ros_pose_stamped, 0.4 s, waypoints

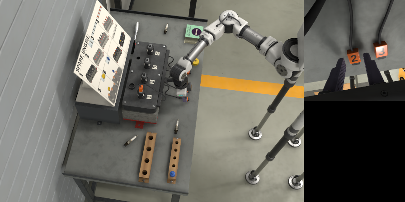R 683 61 33, -22 -1 -97, 4 -100 0, 34. Base. Camera 704 1016 1681, 8 -48 -87, -99 -16 0
pose: {position: {x: 0.6825, y: 0.0606, z: 0.0329}, orientation: {x: 0.993, y: 0.022, z: -0.112, w: 0.002}}
gripper: {position: 0.0337}
base: {forward: 0.0000, left: 0.0000, turn_left: 0.000}

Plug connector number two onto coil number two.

pose: {position: {x: 0.6790, y: 0.0607, z: 0.0165}, orientation: {x: 0.993, y: 0.018, z: -0.118, w: 0.001}}
gripper: {position: 0.0000}
